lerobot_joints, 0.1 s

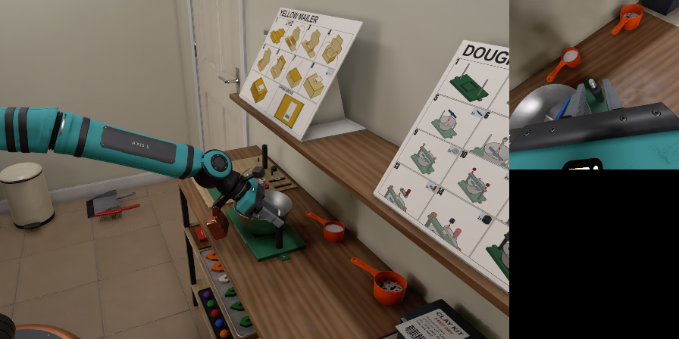R joints -3 7 108 -47 25 -119, 858 -26 109, 71 -28 -64, -36 -93 0, 32. Base. Camera 557 -900 722, 23 86 -45, 96 -27 -2
{"j1.pos": -3.2, "j2.pos": 7.1, "j3.pos": 107.6, "j4.pos": -47.5, "j5.pos": 25.4, "j6.pos": -119.4, "grip.pos": 29, "forward.pos": 0.0, "left.pos": 0.0, "turn_left.pos": 0.0}

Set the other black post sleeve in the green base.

{"j1.pos": -3.3, "j2.pos": 6.8, "j3.pos": 107.7, "j4.pos": -47.1, "j5.pos": 25.7, "j6.pos": -119.6, "grip.pos": 29, "forward.pos": 0.0, "left.pos": -0.2, "turn_left.pos": 0.0}
